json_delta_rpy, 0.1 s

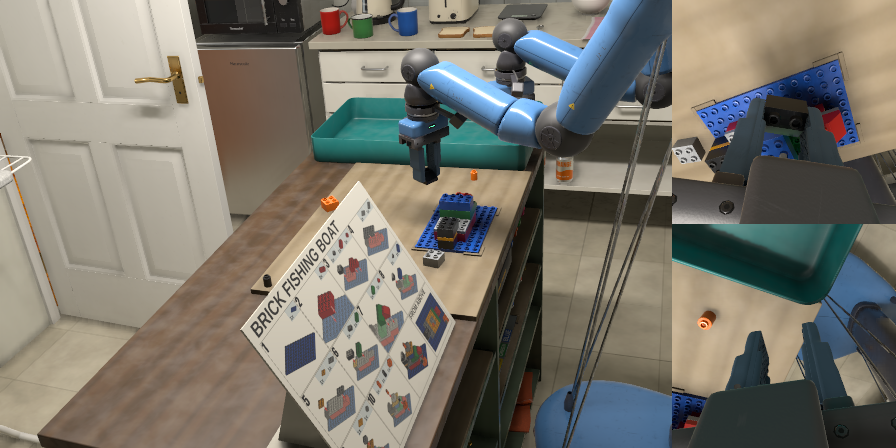R 279 -297 972, 0 0 -100, -96 -27 0, 30. L 468 -80 984, 0 0 -100, -73 -69 0, 31. Base. Camera 405 1399 1657, 16 -87 -46, -99 -12 -11

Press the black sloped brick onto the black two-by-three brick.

{"left": {"position": {"x": -5.2, "y": 17.3, "z": 0.7}, "rotation": {"roll": -0.2, "pitch": -0.1, "yaw": -8.5}, "grip": 0.00}}
